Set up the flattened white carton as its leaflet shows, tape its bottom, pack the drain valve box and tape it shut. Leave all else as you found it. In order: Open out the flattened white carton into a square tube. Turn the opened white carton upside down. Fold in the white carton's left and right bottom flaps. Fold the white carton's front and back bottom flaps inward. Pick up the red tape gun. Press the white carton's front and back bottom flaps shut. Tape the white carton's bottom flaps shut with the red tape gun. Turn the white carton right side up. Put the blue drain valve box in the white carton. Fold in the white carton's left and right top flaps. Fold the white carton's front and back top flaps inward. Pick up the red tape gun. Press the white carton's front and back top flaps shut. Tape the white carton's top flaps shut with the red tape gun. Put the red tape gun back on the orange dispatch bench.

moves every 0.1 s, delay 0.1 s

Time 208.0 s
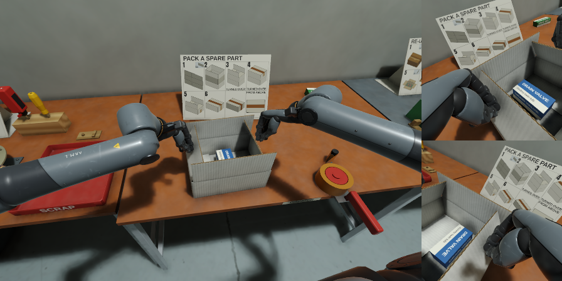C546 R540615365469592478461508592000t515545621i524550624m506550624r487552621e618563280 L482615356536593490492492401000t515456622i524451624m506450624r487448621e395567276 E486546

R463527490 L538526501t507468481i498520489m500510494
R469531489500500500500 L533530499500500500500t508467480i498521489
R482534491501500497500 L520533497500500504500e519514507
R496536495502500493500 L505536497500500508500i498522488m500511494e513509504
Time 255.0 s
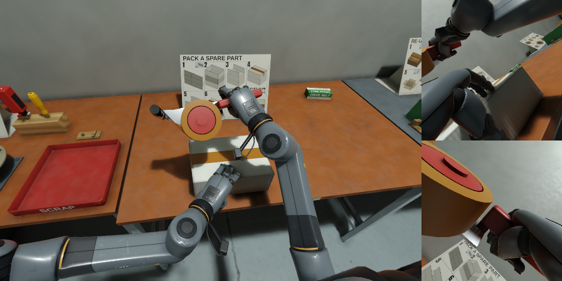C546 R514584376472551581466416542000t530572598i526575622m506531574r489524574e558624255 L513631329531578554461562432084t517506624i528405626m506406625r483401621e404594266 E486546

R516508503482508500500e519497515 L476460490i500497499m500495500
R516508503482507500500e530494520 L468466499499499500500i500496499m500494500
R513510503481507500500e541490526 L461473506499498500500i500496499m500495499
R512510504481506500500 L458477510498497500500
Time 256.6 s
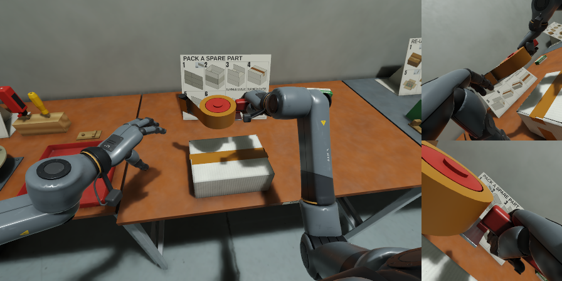C546 R532600380495595529478470593000t530572598i526575622m506531574r489523574e564618279 L459594338526582551468557424089t517506624i528401625m506400624r483400621e373550238 E486546

R500498499e499500500
Re500500500
Re500501501 L500500499
R500499500500500502500e500501500
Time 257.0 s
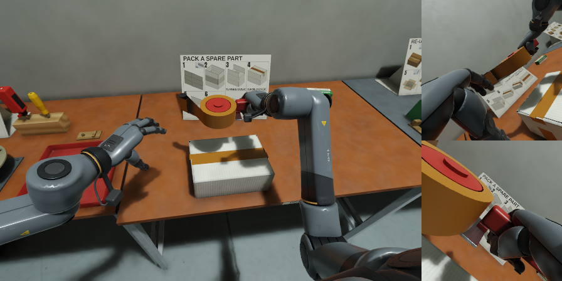C546 R532601380493595529478470593000t530572598i526575622m506531574r489523574e564618279 L459594338525582551468557424089t517506624i528401625m506400624r483400621e373550238 E486546

Re500500500 L500500499
Re500500500 L500501499
Re500500501
Re500500501
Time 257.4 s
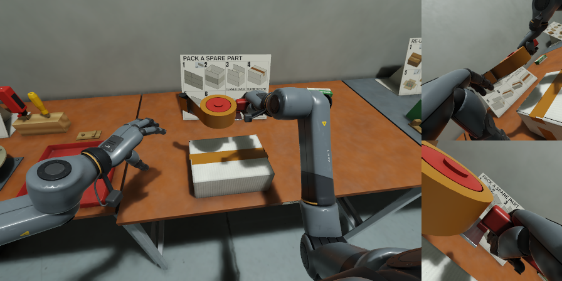C546 R532601380493595529478470593000t530572598i526575622m506531574r489523574e564618279 L459594338525582551468557424089t517506624i528401625m506400624r483400621e373550238 E486546

Re500500501
R500498499e500500501
Re500500501
Re500500501
Re500500501
Re494501500
hold
R502497499499496500500
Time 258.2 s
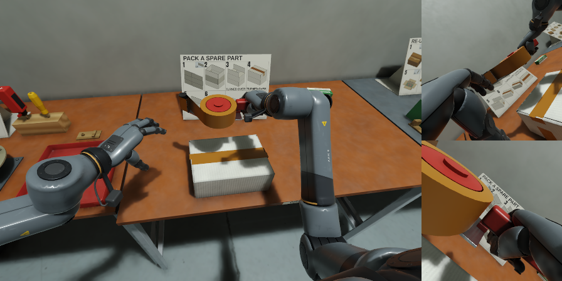C546 R532600380493595529478470593000t530572598i526575622m506531574r489523574e563618279 L459594338525582551468557424089t517506624i528401625m506400624r483400621e373550238 E486546

R508495500499489497500
R512494500499485496500
R513493500499484496500
R513493500499483497500
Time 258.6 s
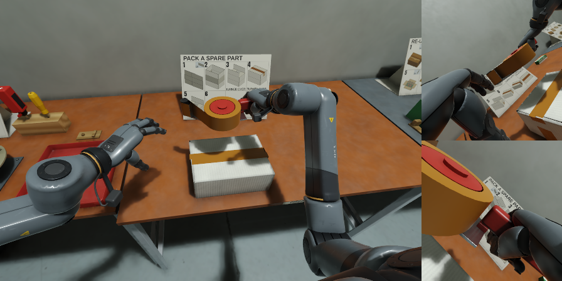C546 R534599380494596528464472589000t530572598i526575622m506531574r489523574e566616281 L459594338525582551468557424089t517506624i528401625m506400624r483400621e373550238 E486546

R512493500500483497500
R513493500500483497500
R513493499501483498500
R514492499502483499500
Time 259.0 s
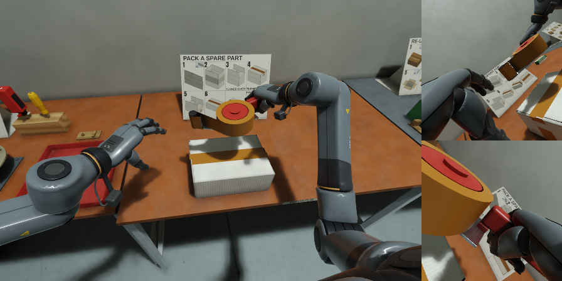C546 R540597380494596527440475576000t530572598i526575622m506531574r489523574e573612285 L459594338525582551468557424089t517506624i528401625m506400624r483400621e373550238 E486546

R515492500502483499500
R515493499502483500500
R515493499503483500500
R515493499504483500500 L510505497501501500500
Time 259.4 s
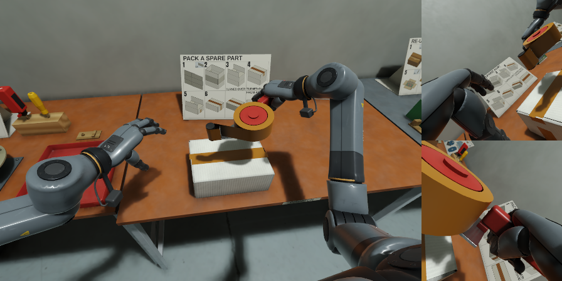C546 R546594380490595530422474556000t530572598i526575622m506531574r489523574e577609288 L459594338525582551468557424089t517506624i528401625m506400624r483400621e373550238 E486546

R515492499505484501500 L528514493501502500500
R516493499505484502500 L540520490501503500500
R517493500506484503500 L543522489502504500500
R517493500507485503500 L543523488502504500500e514532527
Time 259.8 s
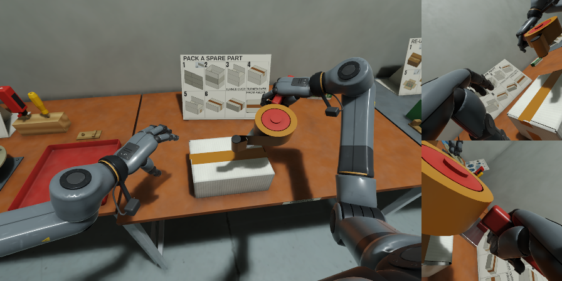C546 R553591380481592535410470532000t530572598i526575622m506531574r489523574e581606291 L469600336527582551466558426089t517506624i528401625m506400624r483400621e375558245 E486546

R517493498508486503500 L543522488502504500500e518532527
R518493498509487504500 L543522489502504499500e521533525
R518493499510488505500 L543522489502504499500e524533523
R518493499510489506500 L542523490502504500500e526532521
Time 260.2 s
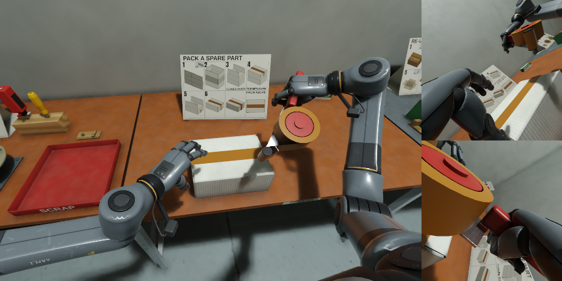C546 R560589380468585542407463506000t530572598i526575622m506531574r489523574e583603293 L488610331530580552462560430089t517506624i528401625m506400624r483400621e383572256 E486546

R519493499511490506500e510493501 L542524492502504500500e529531519
R519493499512492506500e512494499 L540527498501503500500e531530517
R520494498513493506500e509495498 L536532505e533528514
R519494498513494507500e509496497 L525531508e526523508
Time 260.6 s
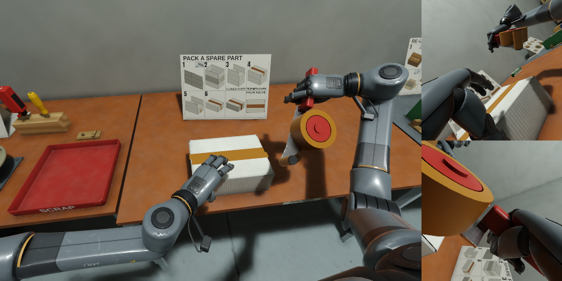C546 R568585380454572552412455483000t530572598i526575622m506531574r489523574e586601293 L507622328533579552458561433089t517506624i528401625m506400624r483400621e395586265 E486546

R518494498514496507500e508497496 L511527504e514516500
R517494498514498506500e503500497 L501521500e506510495
R517493498514500506500e500501499 L498516499e503507495
R516494498515501506500e498503499 L498513500e502505496
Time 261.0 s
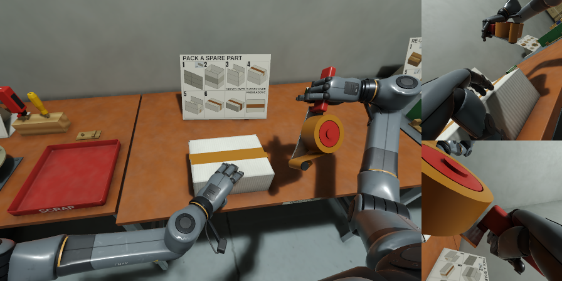C546 R575583380443553563419452466000t530572598i526575622m506531574r489523574e588600292 L514634330533579552457561433089t517506624i528401625m506400624r483400621e403594266 E486546

R516495499515502506500 L499513500m500502501e502505497
R517496500514504506500 L499513501i500504501r500502500e502503498
R516497501514505506500 Li499506502m500506502
R515497501514506505500 Li499508502m500508502
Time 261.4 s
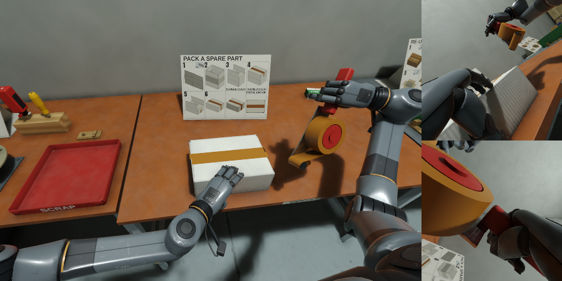C545 R583579381441529575422454457000t530572598i526575622m506531574r489523574e587602292 L514636331534577554458564435094t517506624i529396623m506395623r482398621e404596265 E486546

R515497501513507504500 Li499509502m500509502r500505501
R515496501513508504500 Li499510502m500510502
R514496501513509504500 Li499511502m500510502r501506501
R513496501513510503500 Lm500511502
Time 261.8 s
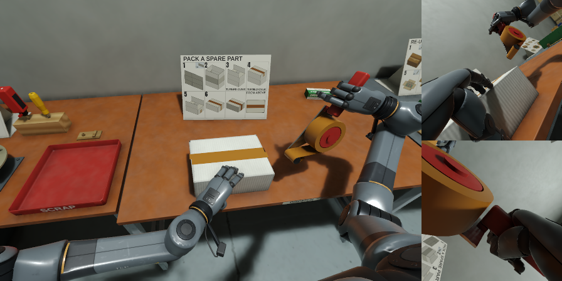C545 R590577381448506585421459454000t530572598i526575622m506531574r489523574e584605290 L514636331534577554458564436093t517506624i529397623m506396624r482398621e404596265 E486546

R513497501513511503500 Li499511503m500512502
R510498501509509502500 Li499512503m500512502r501505501
R504499501504504501500 L499511501m500513502r501505501
R501500502500501500500 L499511501496500502500i499513503r501505501
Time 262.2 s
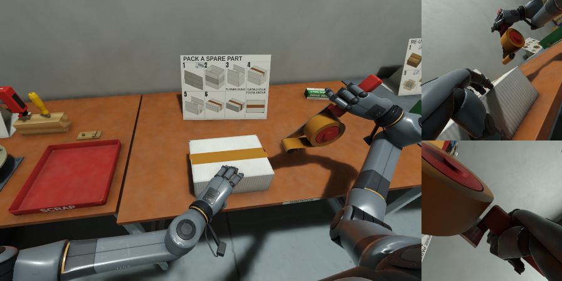C545 R596575381460487591416464458000t530572598i526575622m506531574r489523574e581608288 L514636331534576555459565436092t517506624i529398624m506397624r483400621e404597265 E486546

Li499513502m500513501
Li499513502m500513501
R498511502498500502500e495503501 Li499513502m500513501
R495532503498500506500e489507498 Li499513502m500513501
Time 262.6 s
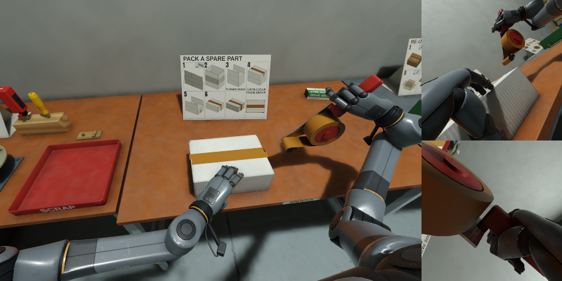C545 R596575381461486591416464459000t530572598i526575622m506531574r489523574e580608288 L514636331535576555459565436090t517506624i529399624m506399624r483401621e404597265 E486546

R493547503498500508500e487509495 Lm500514501
R492550502497500509500e488509495 Li499514502
R494538501498500508500 Lm500514501
R497518501 Lr500503500
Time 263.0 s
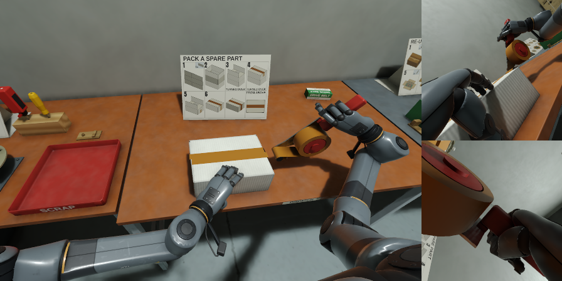C545 R593592381463484591420455460000t530572598i526575622m506531574r489523574e575611286 L514636331535576555459565436090t517506624i528400624m506399624r483401621e404597265 E486546

Lm500515501
hold
Li499514502
Lr500502500
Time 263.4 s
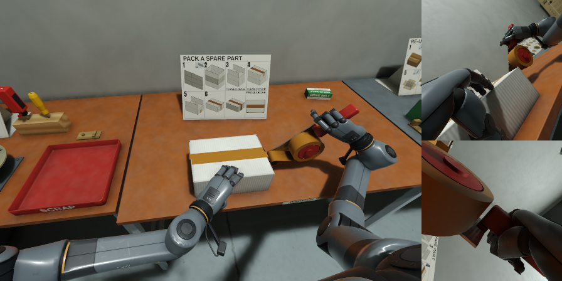C545 R593597381463483591422452460000t530572598i526575622m506531574r489523574e574612286 L514635331535576555459565436090t517506624i528400624m506399624r483402621e404597265 E486546

R499500501 Lm500515501
R494500500499500499500
R488499500499501499500 Lm500516501r500501500
R484497500499501499500
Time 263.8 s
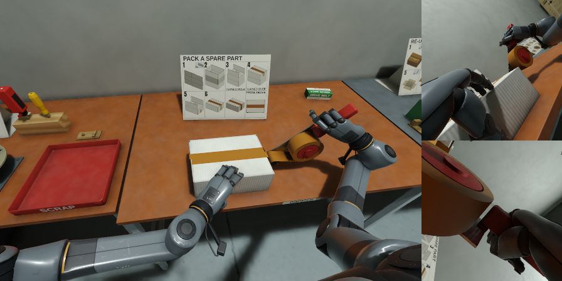C545 R591597381463483592421453460000t530572598i526575622m506531574r489523574e573613285 L514635331535576555459565436089t517506624i528401624m506400624r483402621e404597265 E486546

R484495499 Li499514502
R484493499 Lr500501501
R485492499
R489495500 Li499515502m500516501r500500501
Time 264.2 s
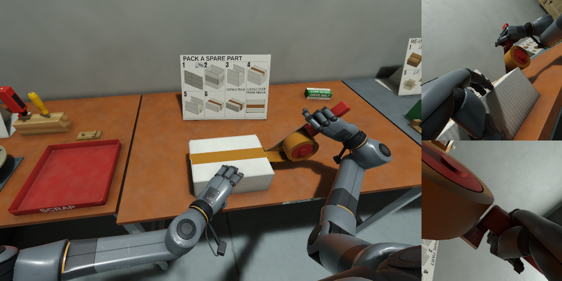C545 R584594380464484592420455460000t530572598i526575622m506531574r489524575e568615282 L514635331534576555459565436089t517506624i528401625m506400624r483402621e404597265 E486546

Ri499490498
hold
Lm500517501
Ri499490497r500498496 Li499514503
R495499501 Lr500500499
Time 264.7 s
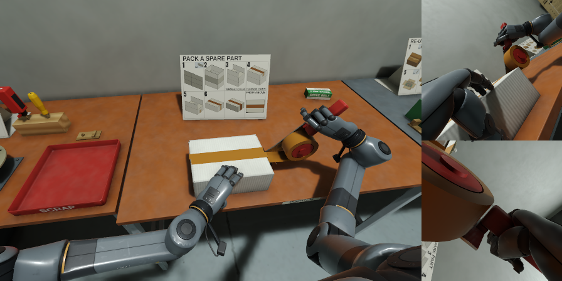C545 R583593380463484591419457459000t530572598i526574621m506531574r489525576e568616282 L514635331534576555459565436089t517506624i528401625m506400625r483401622e404597265 E486546

R493498501
hold
Lr500499500
Li499514502
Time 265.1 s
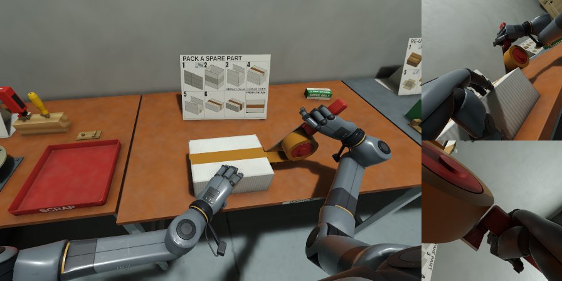C545 R582593380462484591419458459000t530572598i526574620m506531574r488525576e567616282 L514635331535576555459565436089t517506624i528401625m506400625r483401621e404597265 E486546

hold
R496499502 Li499514501m500517500
R496494502
R497488501
R496484501
R495483501499501503500
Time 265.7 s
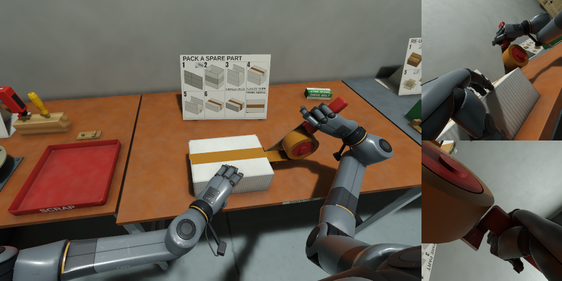C545 R581590379462484591419458459000t530572598i526574620m506531574r488525576e567616282 L514635331535576555459565436088t517506624i528402625m506401625r483400621e404597265 E486546

R494483501499501502500
R493482501499502501500
R490479501499502497500 Lm500516500
R485476500499501494500
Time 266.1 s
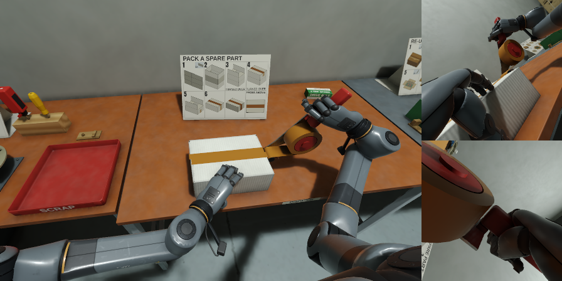C545 R580583379462485591417462459000t530572598i526574620m506531574r488525576e568616282 L514635331535576555459565436088t517506624i528402625m506401625r483400621e404597265 E486546

R479475499500501491500 Li499513502
R475477498501501487500
R468483497502500484500i499490497
R461490496502500482500e498502496
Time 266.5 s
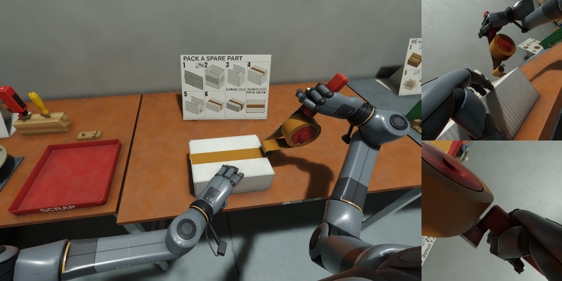C545 R571573378461490591412476460000t530572598i526574620m506531574r489524575e569616281 L514635331535576555459565436089t517506624i528401625m506400624r483400621e404597265 E486546

R455496496501500481500e494504494
R450500495501500482500e495505493 Lm500517500
R448500494501499483500e496504494
R449499494501499484500e497502497
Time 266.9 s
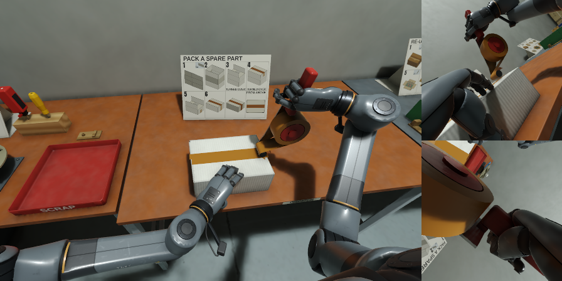C545 R552571376460498592408503460000t530572598i526574619m506531574r489524574e568617279 L514635331535576555459565436089t517506624i528401625m506400624r483400621e404597265 E486546

R453499495501499486500e497501500
R458499496500500489500e496500502
R464499497500500493500e495500502 Lm500518501
R472499498500499496500e495500502
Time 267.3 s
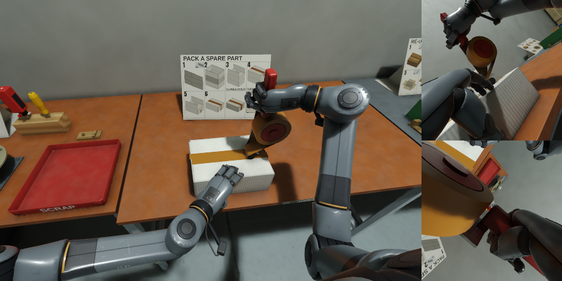C545 R531570373460504592411522460000t530572598i526574619m506531574r489524574e565618278 L514635331535576555459565436089t517506624i528401625m506400624r483400621e404596265 E486546

R485500499e497500502 Li499514503
hold
hold
hold
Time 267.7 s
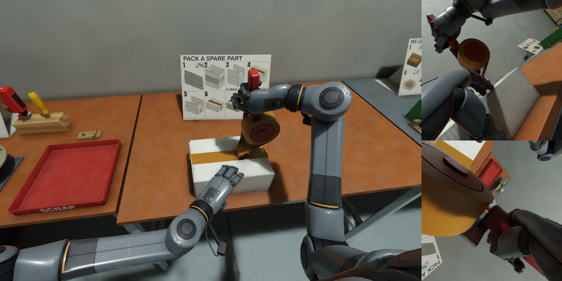C545 R523570372460504592412525460000t530572598i526574619m506531574r489524574e564618278 L514635331535576555459565436089t517506624i528401625m506400625r483400621e405596265 E486546

R489499500499500498500e506499501 Lm500518500
R476499498e509499500
R470500497e502500500 Li499514502m500518500
R468500497 Li499514501
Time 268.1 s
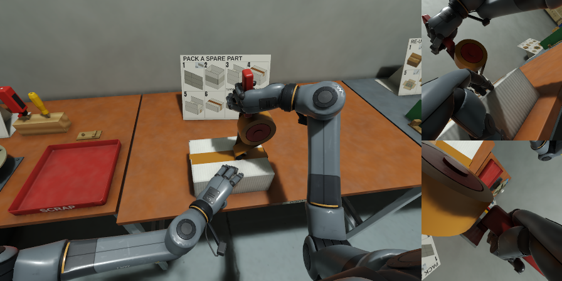C545 R518570371460504591412526460000t530572598i526574619m506531574r489524574e565618278 L514635331535576555459565436089t517506624i528401625m506400625r483400621e404597265 E486546

R466500497e494501502
R466500497e503498504
R467500497e502498506 Lm500518500
R467500497
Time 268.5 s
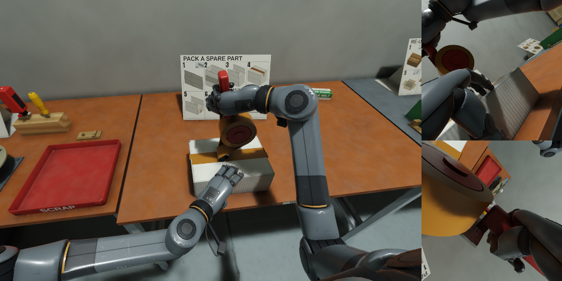C545 R504570370460504592412526460000t530572598i526574619m506531574r489524574e564618279 L514635331535576555459565436089t517506624i528401625m506400625r483400621e405597265 E486546

R466500497 Lm500518500
R467500497e496497508
R469500497499500499500e502496511
R470500497499500498500e498495512
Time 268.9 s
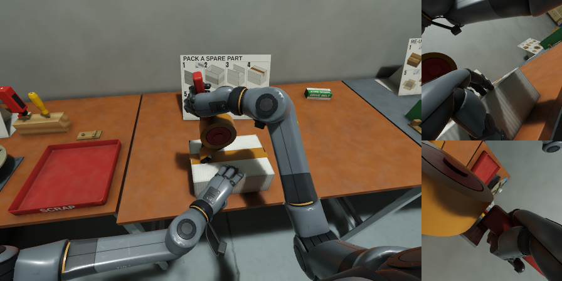C545 R489570368460504592412525460000t530572598i526574619m506531574r489524574e561617281 L514635331535576555459565436088t517506624i528401625m506401624r483400621e405597265 E486546

R463501496500500492500e489492518
R456502495501499486500e483488526
R459506496501499483500 Li499513502
R466509497501500483500
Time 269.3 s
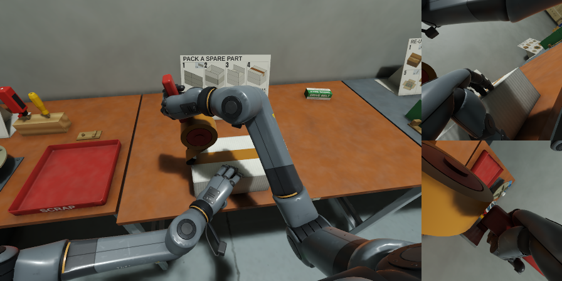C545 R472571366461507592415535461000t530572598i526574619m506531574r489524574e557614289 L514635331535576555459565436088t517506624i528402625m506401624r483400621e404597265 E486546

R469510497501500483500e488483525
R470510496500500483500e492477530 Li499513502
R470511497500500482500e487475529
R470511497501500482500e481477524
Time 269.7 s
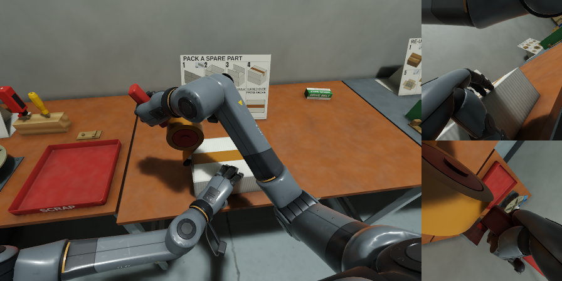C545 R458575364464514592426556463000t530572598i526574619m506531574r489524574e552606300 L514635331535576555459565436089t517506624i528401625m506401624r483400621e404596265 E486546

R469510496501499483500e481472525
R470511497501500483500e484465528
R474516498501500482500e485462526
R477522498500500482500e484463522
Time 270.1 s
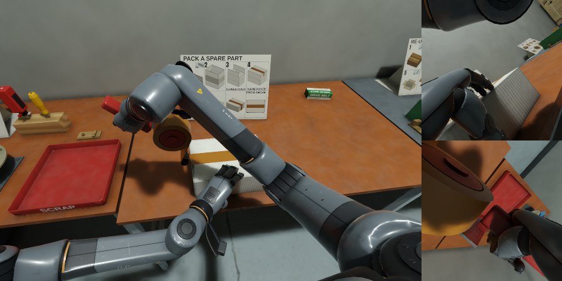C545 R445581362468519593442574465000t530573598i526574619m506531574r489524574e544594311 L514635331535576555459565436089t517506624i528401625m506400624r483400621e405596265 E486546

R478524498500500482500e481465517
R478524498501500482500e475465513 Li499513503
R478523498501499482500e471466508
R479524498500499482500e467467503
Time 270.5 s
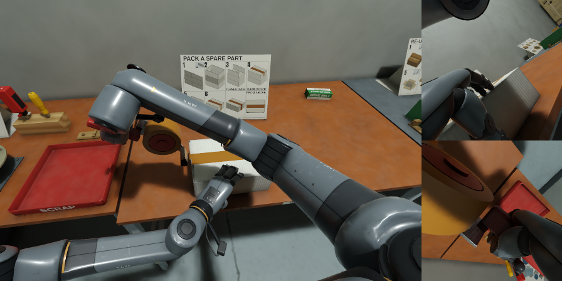C545 R435591361475524594463587468000t530573598i526574619m506531574r489524574e535578319 L514635331535576555459565436089t517506624i528401625m506400624r483400621e404596265 E486546

R483525498500500483500e468469499
R487526499501500484500e469472496 Li499513502
R490527500501500484500e467479491
R491525500500500485500e467484487 Li499513501m500519500
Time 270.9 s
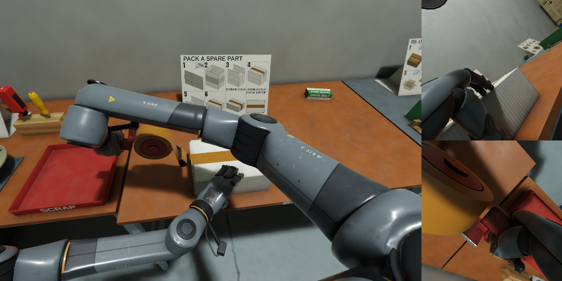C545 R427603360481526595485595471000t530573598i526574619m506531574r489523574e522566319 L514635331535576555459565436089t517506624i528401625m506400624r483400621e405597265 E486546

R495515500499500490500e479490490
R499504500e493496496
Re499499499
hold
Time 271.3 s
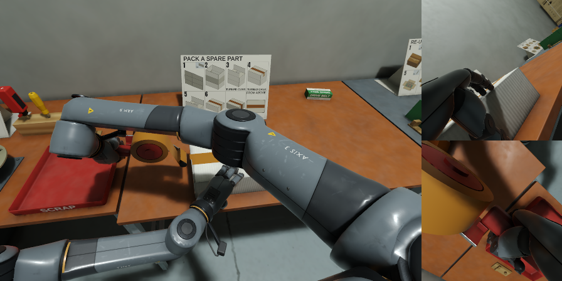C545 R425610360485527595498596472000t530573598i526574619m506531574r489523574e513561315 L515635331535576555459565436089t517506624i528401625m506401624r483400621e405597265 E486546

R502498501499500500500
R507490502498499506500
R513480502497499512500
R518476503497499516500
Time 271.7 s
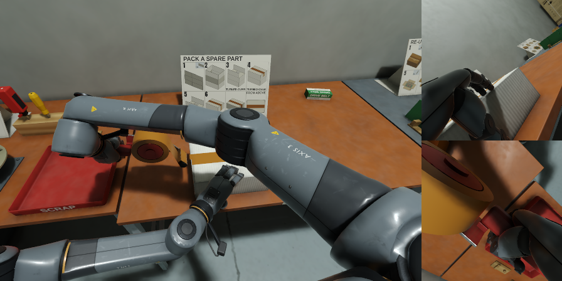C545 R426609360483528595494595471000t530573598i526574619m506531574r489523574e517562317 L515636331535576555459565436089t517506624i528401625m506400624r483400621e405597265 E486546

R518475502497499517500
R517476502497499516500
R517476502497499516500
R517476503497499517500
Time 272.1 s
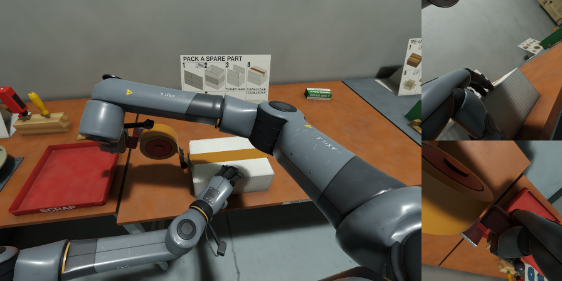C545 R432598360474526593469589467000t530573598i526574619m506531574r489523574e535563324 L514635331535576555459565436088t517506624i528401625m506401624r483400621e404597265 E486546

R517476503497499517500
R517476502498499516500 Li499512502
R519475502498499516500
R525472504497500516500 Lm500518501
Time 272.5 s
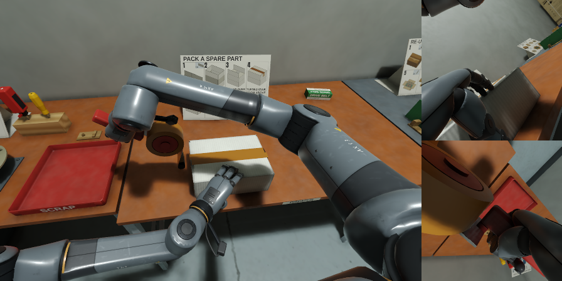C545 R440587361466521592447576463000t530573598i526574619m506531574r489523574e551566325 L514635331535576555459565436088t517506624i528401625m506401624r483400621e404597265 E486546

R532468506497500516500e544501494
R537465506498500515500e546500491
R539465506498500514500e545499488
R541468507498500514500e546498484
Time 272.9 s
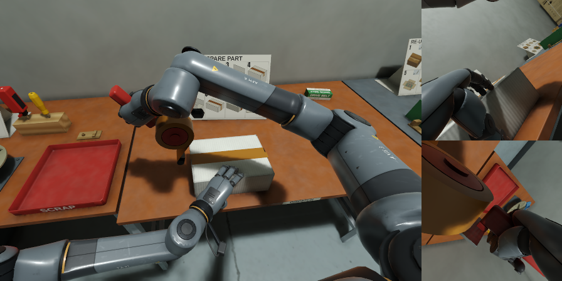C545 R453573362461515591429559461000t530573598i526574619m506531574r489523574e570568322 L514635331535576555459565436089t517506624i528401625m506400625r483400621e405597265 E486546

R543472508498500514500e548499479
R547483509498500512500e548497474 Lm500519500
R551493509498500509500
R553499510499500508500
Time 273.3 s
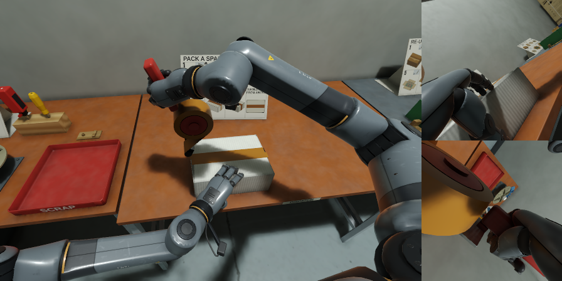C545 R472561364459509591418541459000t530573598i526574619m506531574r489523574e591567313 L514635331535576555459565436089t517506624i528401625m506400625r483400621e405597265 E486546

R554501510499500508500
R554502510499500508500
R553502510499500508500
R554503511498501509500
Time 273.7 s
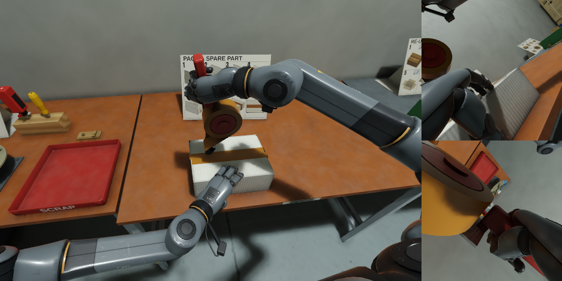C545 R494561367457505590414529458000t530573598i526574619m506531574r489523574e609568295 L514635331535576555459565436089t517506624i528401625m506400624r483400621e404597265 E486546

R554503511498501509500
R555503510499501509500
R554503509499501509500e493540467
R554504510498501509500e490534473
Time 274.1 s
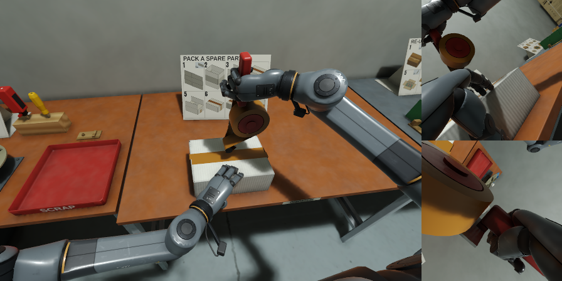C545 R517560370457500590411516457000t530573598i526574619m506531574r489524574e613584278 L514635331535576555459565436089t517506624i528401625m506400624r483400621e404597265 E486546

R554504510498500509500e492524479 Li499513503
R553503509498500509500e494516484
R553503509498501509500e494513488
R553507509497501510500e493511491
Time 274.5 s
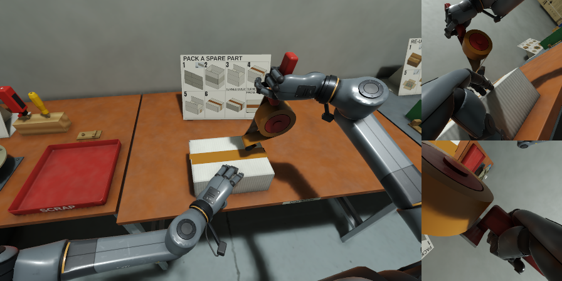C545 R541561374457496590410503457000t530573598i526574619m506531574r489524574e609595268 L514635331535576555459565436089t517506624i528401625m506401624r483400621e404597265 E486546

R552511509497500511500e493511494 Li499513502
R550516509498500512500e492511496 Li499513501m500519500
R549521509498500512500e491510499
R548523509497500513500e491508502
